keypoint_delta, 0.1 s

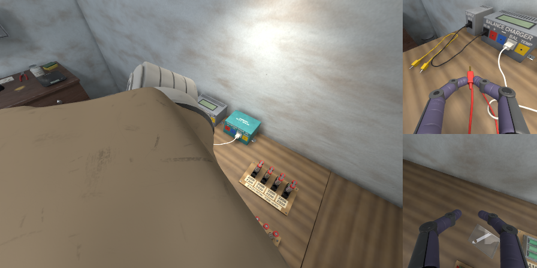R 495 506 -335, 60 77 -22, -35 0 -94, 31, tips 0 -24 146, 0 24 146. L -71 623 513, -17 59 79, 98 1 21, 6, tips 0 13 144, 0 -10 144. Base. Head 75 50. Camera 1523, 0 77 64, 100 0 0

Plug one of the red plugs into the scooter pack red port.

R500500500501499504498499496t500501499i500500500 L527500507561499494572499510t500467478i500545464
